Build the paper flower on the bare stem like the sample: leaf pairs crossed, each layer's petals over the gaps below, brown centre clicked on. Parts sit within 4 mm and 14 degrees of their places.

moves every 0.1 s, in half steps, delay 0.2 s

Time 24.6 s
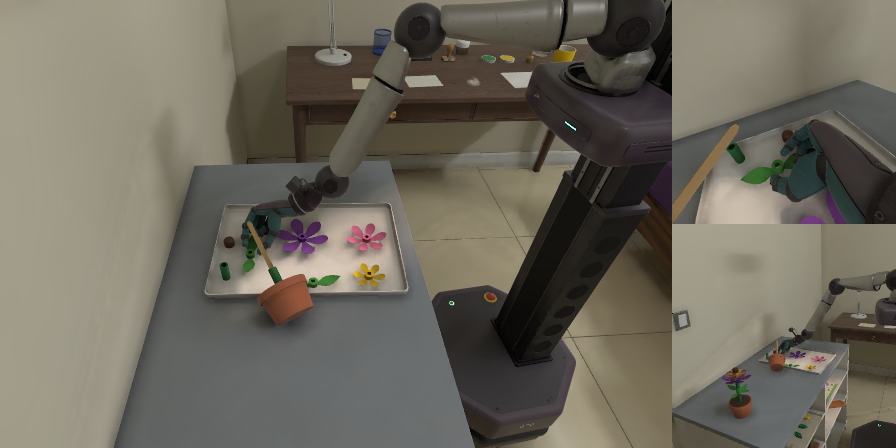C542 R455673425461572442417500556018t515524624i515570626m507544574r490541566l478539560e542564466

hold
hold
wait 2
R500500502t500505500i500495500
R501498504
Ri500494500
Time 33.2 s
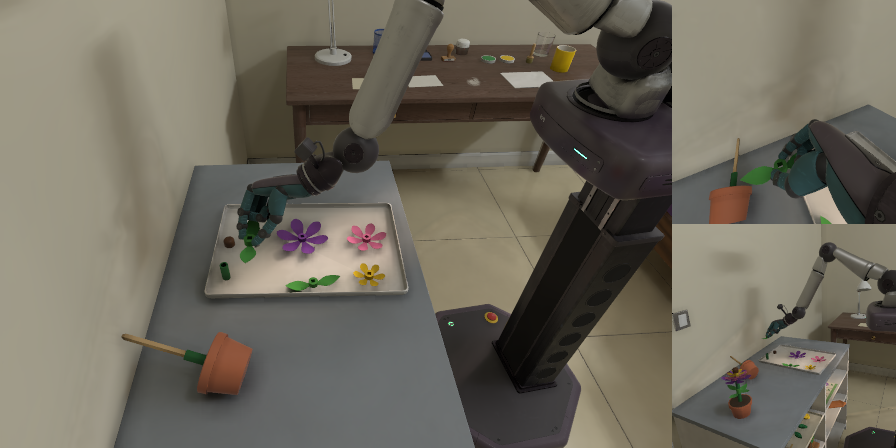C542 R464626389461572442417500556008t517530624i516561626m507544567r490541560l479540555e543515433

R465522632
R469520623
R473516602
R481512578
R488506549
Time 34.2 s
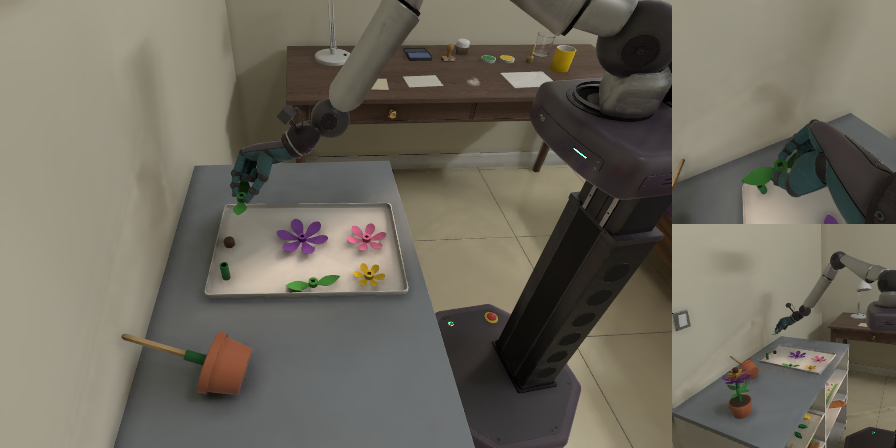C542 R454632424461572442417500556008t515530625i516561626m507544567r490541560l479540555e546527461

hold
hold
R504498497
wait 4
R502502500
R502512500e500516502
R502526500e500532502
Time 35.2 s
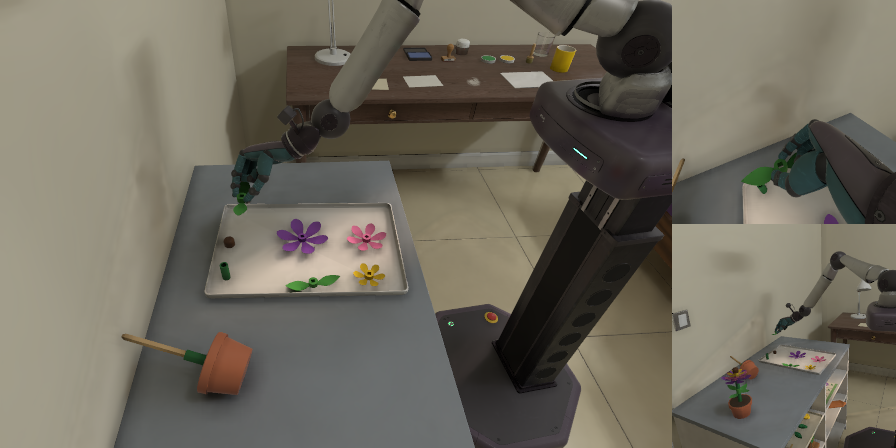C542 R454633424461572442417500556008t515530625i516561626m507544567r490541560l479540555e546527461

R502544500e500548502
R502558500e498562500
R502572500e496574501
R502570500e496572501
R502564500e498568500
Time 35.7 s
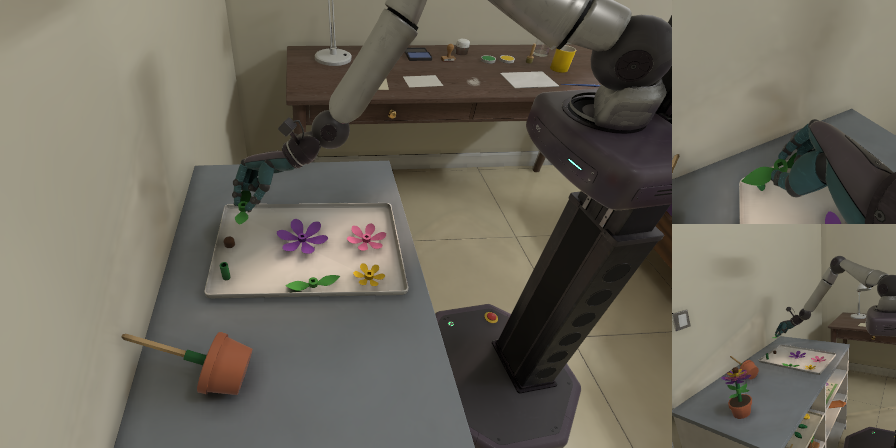C542 R454640424461572442417500556008t515530625i516561626m507544567r490541560l479540555e546532461

R500556500e500562500
R502558500e500562498
R502560500e500564498
R502560500e500564498
R502562500t501508498e498566498
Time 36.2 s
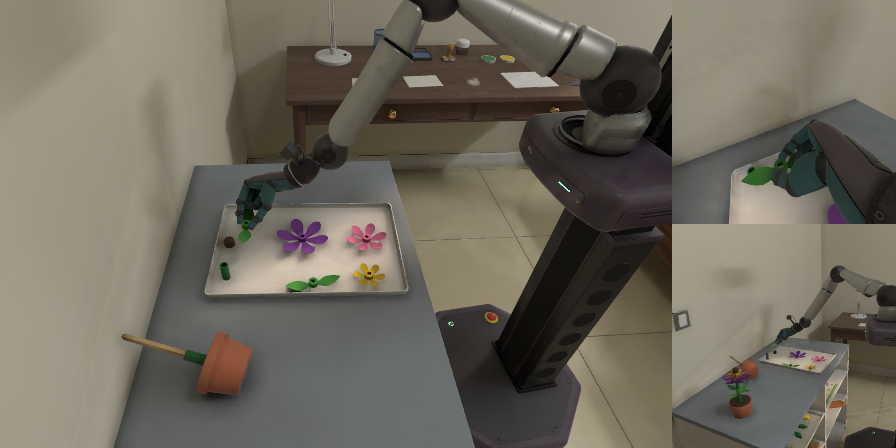C542 R454653424461572442417500556008t515530625i516561626m507544567r490541560l479540555e546545461

R502560500e498562498
R502554500e498558498
R502546500e500550498
R502532502e504538497
R502518502
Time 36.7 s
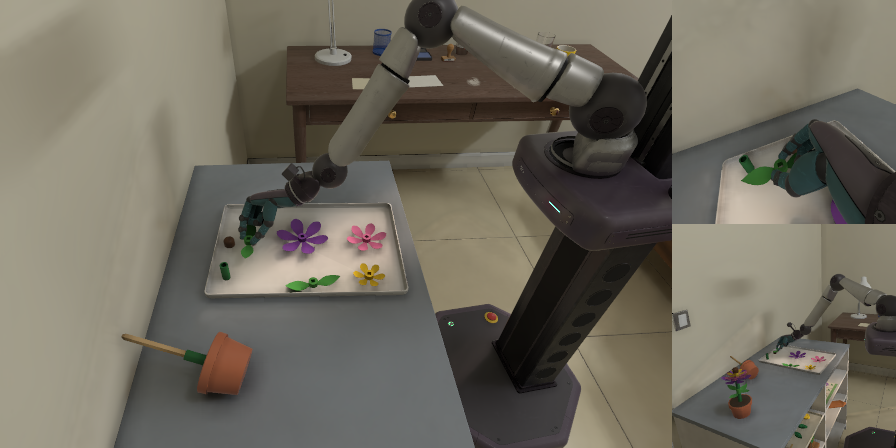C542 R454664424461572442417500556008t516530625i516561626m507544567r490541560l479540555e546557461

hold
R502502500
hold
hold
R502512500
R502522500
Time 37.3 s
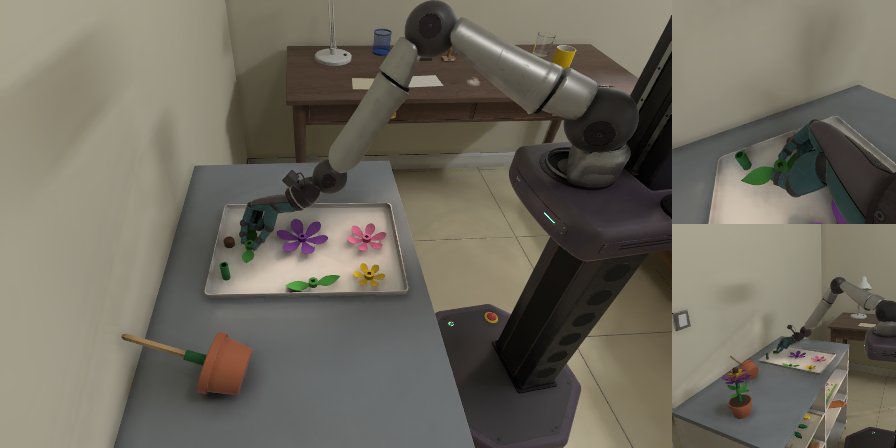C542 R454667424461572442417500556008t516530625i516561626m507544567r490541560l479540555e546562461

R502534500
R502536500
R502532500
R502526500
R502516500
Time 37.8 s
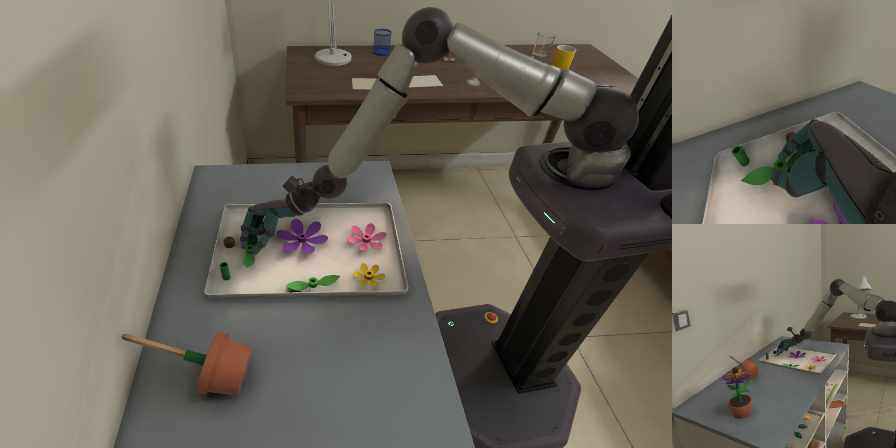C542 R454672424461572442417500556008t516530625i516561626m507544567r490541560l479540555e545565462

hold
hold
hold
Rt500506499i500495499
Rt500502500i500498500
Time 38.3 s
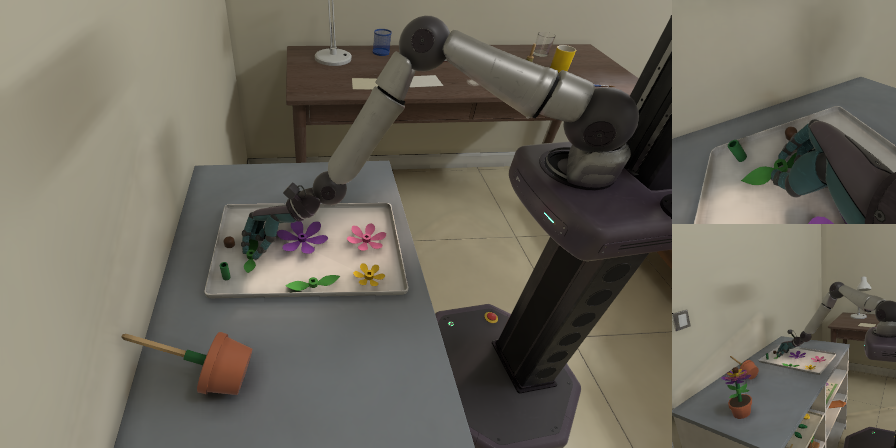C542 R454675424461572442417500556008t516530625i516561626m507544567r490541560l479540555e545569462

Rt500499500i500501500
Rt500497500i500503500
Rt500495499i500505499
Rt500489499i500512499m500500502r500500502l500500502
Rt500493499i500509499r500500503l500499503
Rr500501503l500499504
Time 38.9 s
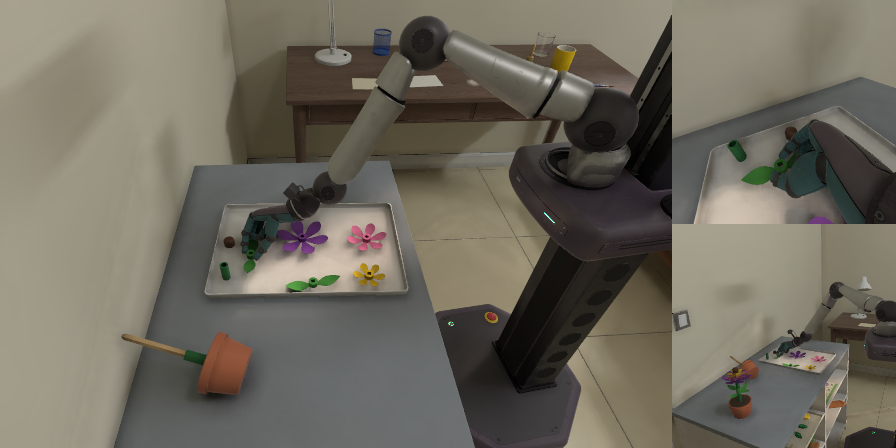C542 R454675424461572442417500556012t516527625i516564626m507544567r490541560l479540555e545569462

Rt499500500i499501500m500500505r500500502
Rr500500502
R502494502m499500504l501500501
R508482511t500501500i500499500r500500502
R516464522m500500501r500499501
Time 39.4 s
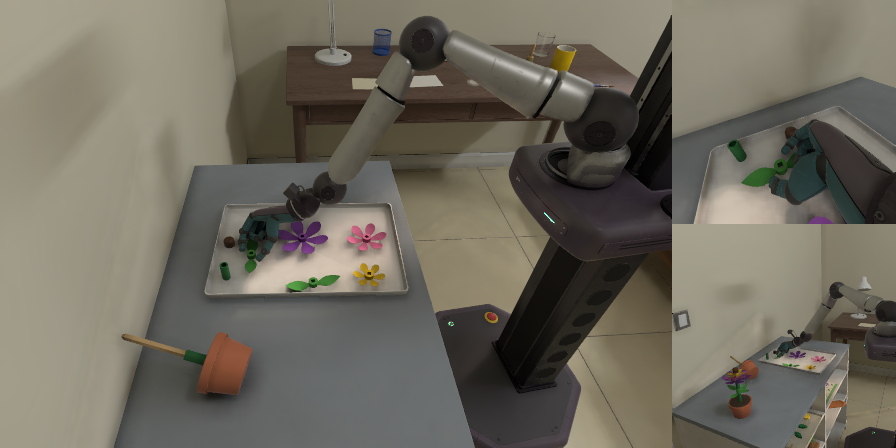C542 R454675424461572442417500556023t515520624i515573625m507544572r490541564l478539559e545569462

R519444525496498499500r500499501
R514430522489496498500m500500501r500499501
R499422504481494495500
R483422483472490493500
R467428461463488488500
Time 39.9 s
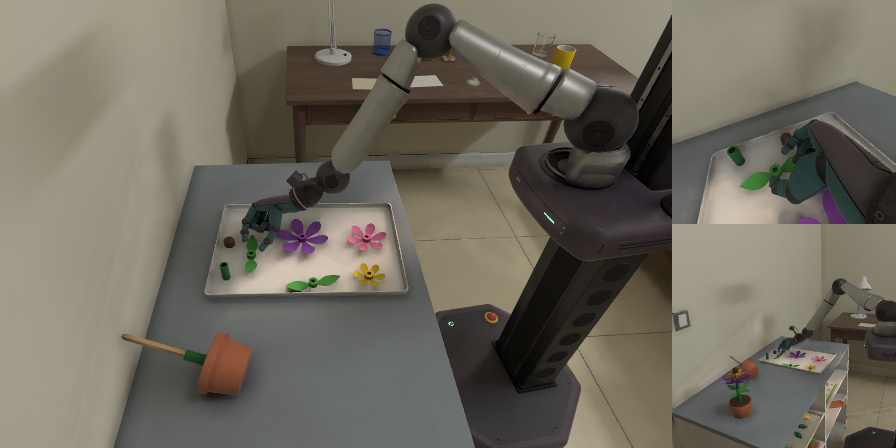C542 R456669427462571441417501555022t515521624i515573625m506544574r490540566l479539559e548563466

R454438449459486485500
R452450446454486482500
R452460446454486480500
R454470447453488476500
R456478447453490474500
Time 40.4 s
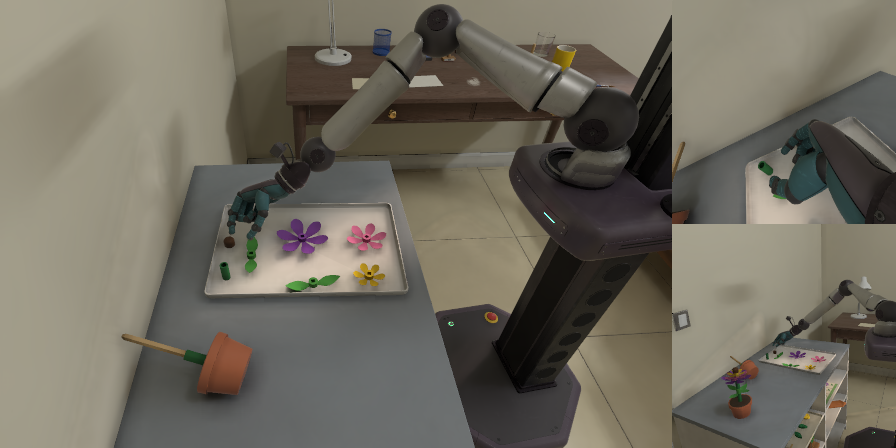C542 R450655420472558424414520547022t515521624i515573625m506544574r490540566l479539559e554569477

R458484446454492472500
R462488446456496469500
R464492445460500467500
R466494443461506464500
R468496443463510464500
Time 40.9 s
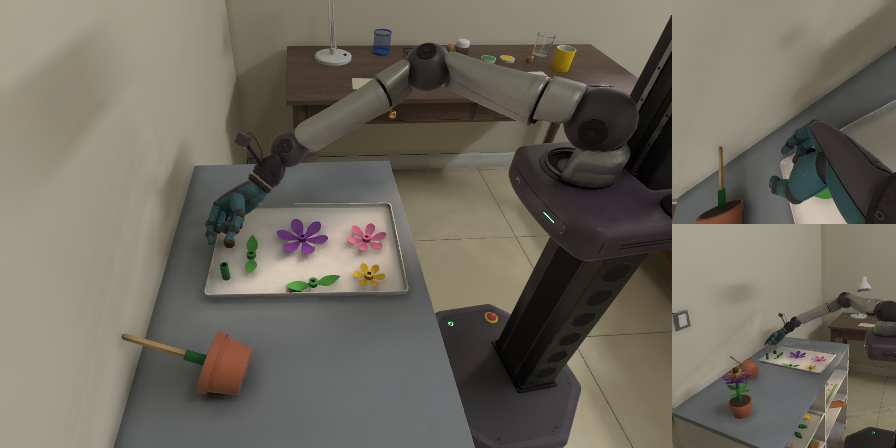C542 R442650409486536408417547531022t515521624i515573625m506544574r490540566l479539559e551588477

R469498440465516464500
R471500440469522463500
R473504440471526464500
R473506440473530464500
R475508439476534466500
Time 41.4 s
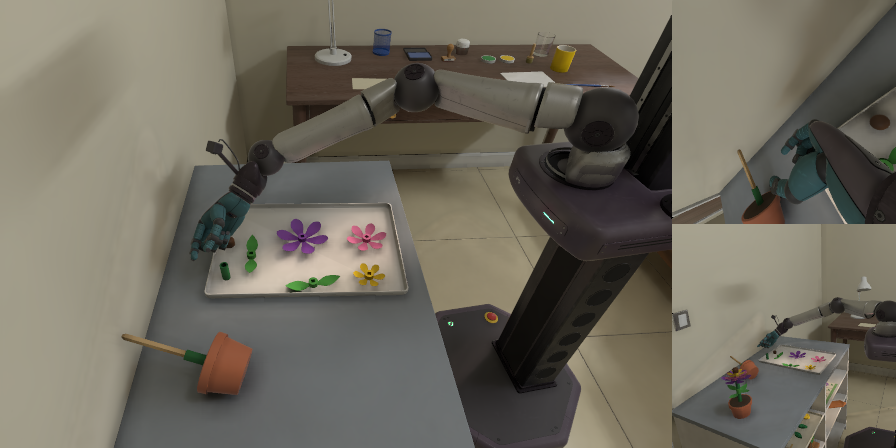C542 R435649398485516402433572521022t515521624i515573625m506544574r490540566l479539559e544593465

R476510435478536467500
R478512431479540471500
R482520422479540473500
R485526415479542473500
R487532405479542475500
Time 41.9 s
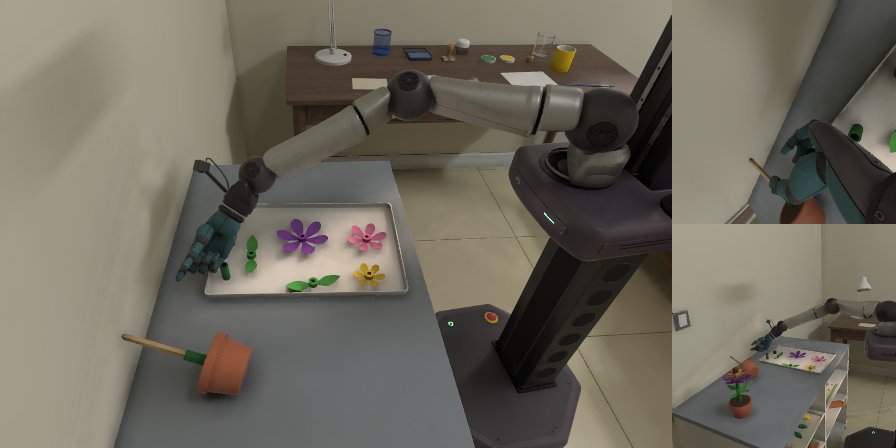C542 R429651386466505406456588520022t515521624i515573625m506544574r490540566l479539559e539592454

R490538400482540477500
R496538407487532484500
R501532423490524490500
R503520451
hold
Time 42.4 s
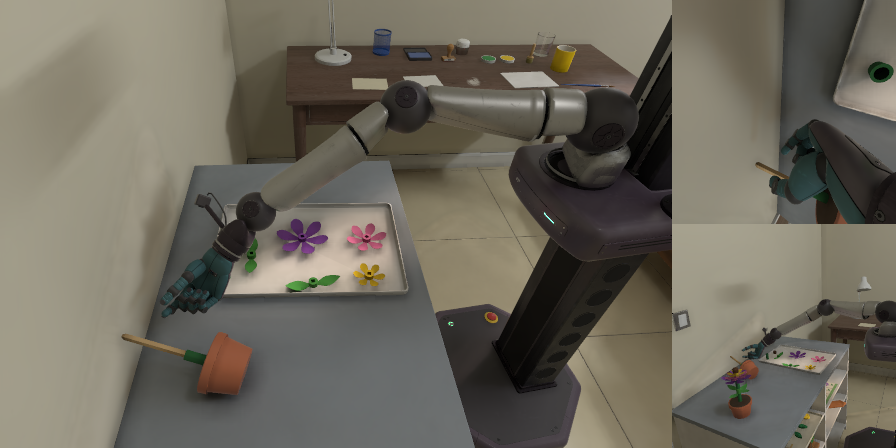C542 R425657369443501417476596517022t515521624i515573625m506544574r490540566l479539559e535591438

hold
hold
hold
hold
hold
hold
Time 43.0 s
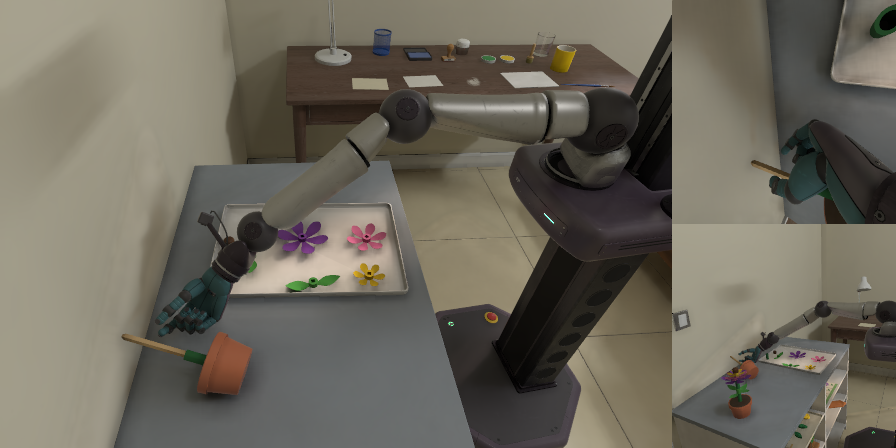C542 R425660363439500421479596516022t515521624i515573625m506544574r490540566l479539559e535591432

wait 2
R498500490498500500500
R496502476494498501500
R493504463492498501500
R492506457492498501500
R493504461494498501500
R496502468
R498500480
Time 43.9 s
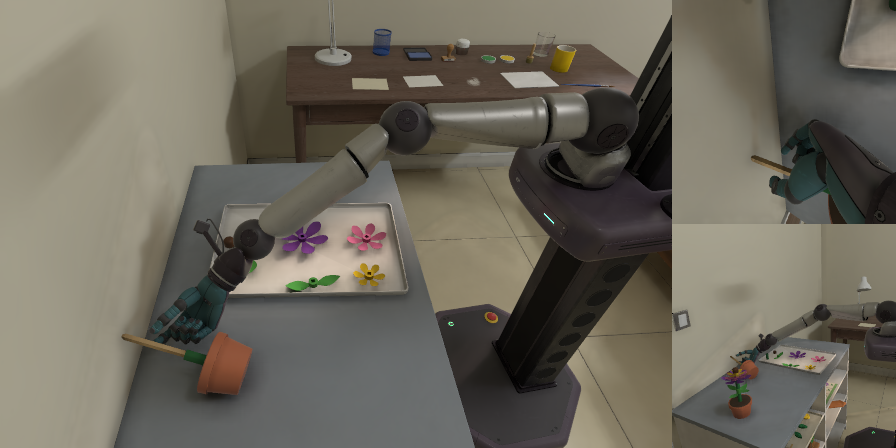C542 R424661357439497421479597513022t515521624i515573625m506544574r490540566l479539559e535595429

hold
R502498498
hold
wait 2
R502500502490498502500t500504500i500496500
R502500502482496503500
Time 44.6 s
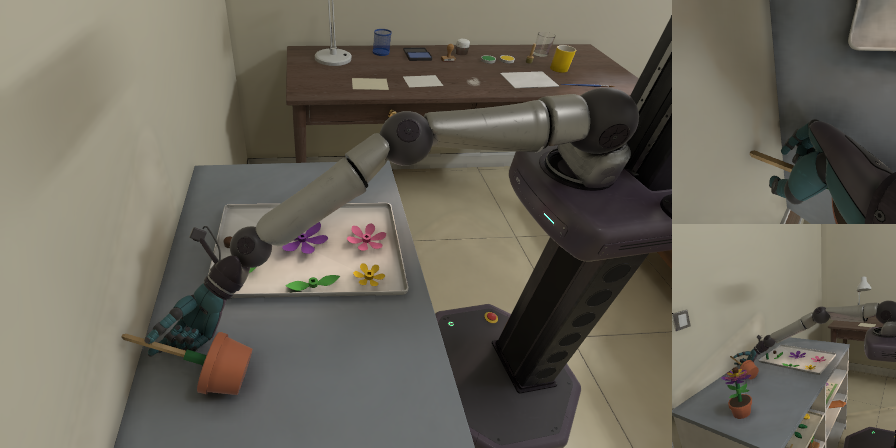C542 R423661354440496420479597512022t515521624i515573625m506544574r490540566l479539559e535598424

R502502502482496503500t500504500i500495500
R501498504t500504500i500495500
Ri500495500
Rt500503500i500495500
R502498502t500504500i500495500
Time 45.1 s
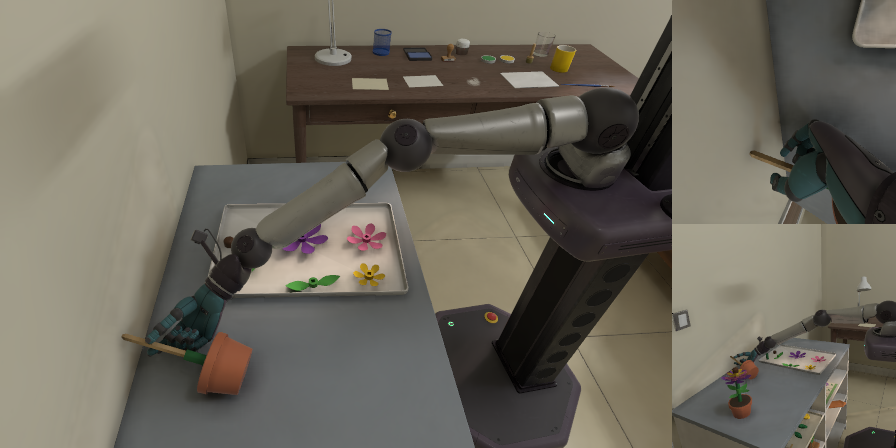C542 R423661354441489420477597504015t515526624i515568625m506544574r490540566l479539559e536603426

Ri500495500
Rt500504500i501495500
Rt500504500i501495500
Rt500504500i501495500
Rt499504500i500495500
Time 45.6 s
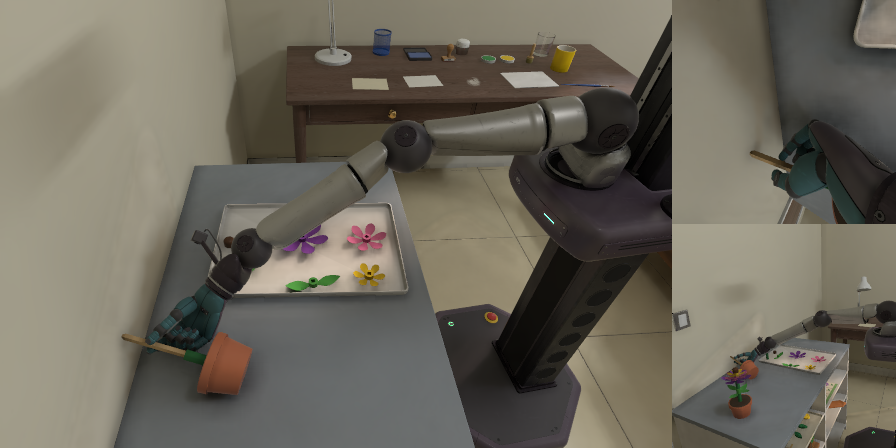C542 R423661354442489420477597503006t515531624i516560626m506544574r490540566l479539559e536604426

Rt499504500i500495500
Rt500504500i500499500
Rt500501500i500498499
Rt501506498i502490497m500500499r500500499
Rt501512495i503484494m500500497r500500497l500500497
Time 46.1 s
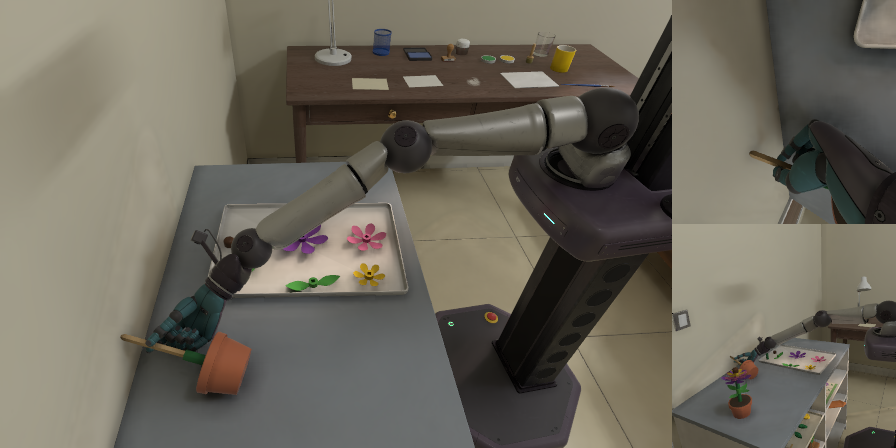C542 R423661354441489420477597503000t515536625i516556626m506544574r490540566l479539559e536604426

Rt502516494i504480492
Rt501516494i503482492m500500497r500500497l501500497
Rm500500497r500500497l501501498
Rt501517494m500500497l501501498
R504494501500500502500m500500497r500500497l500500498
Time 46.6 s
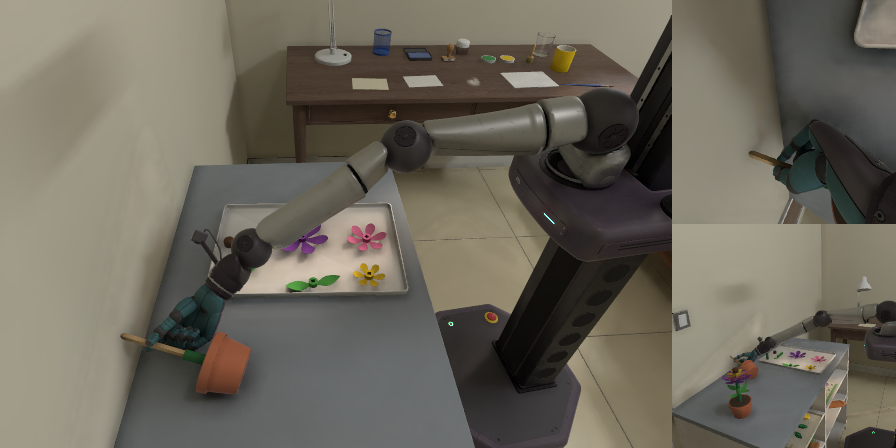C542 R423661354441489420477597503000t516536624i517554626m506544571r490540563l479539556e536604426

R506490501501500506500m500500497r500500497l500500498
R508486501502500510500
R511482502502500514500t500516494i500482492m500500497r500501497l500501498
R515478503503500518500
R519474505503502520500m500500497l500501498
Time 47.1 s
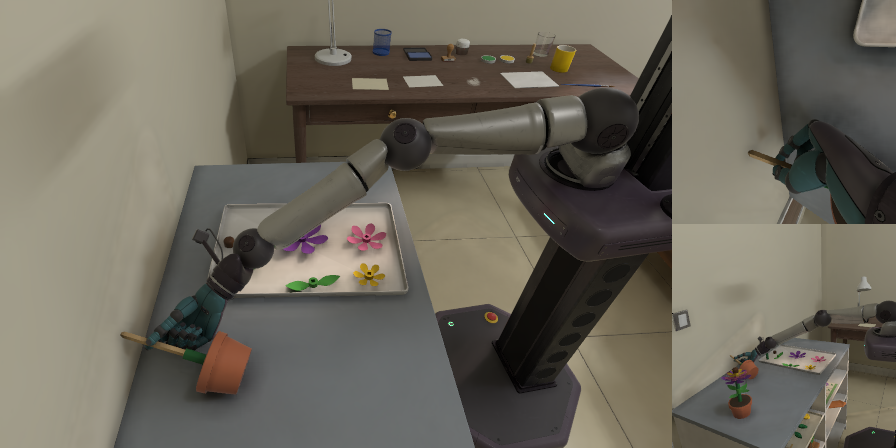C542 R424660354442487420474597503000t517537624i519554626m506544567r490540559l479540553e536604428

R524470508504506524500
R530468511507512525500t500516494m500501498r500501499l500501499
R535466514509516527500
R540464517509520529500e515516560
R544464517511522530500r499502499e515518552
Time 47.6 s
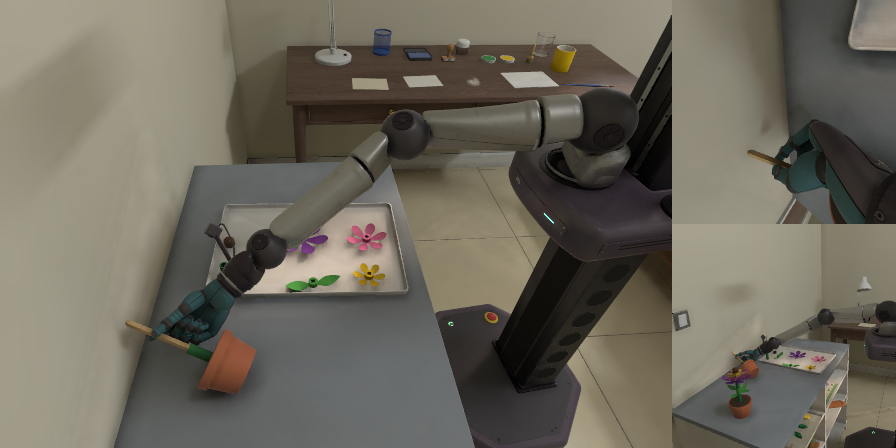C542 R427655355441482421461592508000t518537624i520554626m506544563r490541557l478541551e537604437

R546462516511524530500
R547464514511526530500
R549466512513528530500
R550468507515528530500
R549468503517526529500
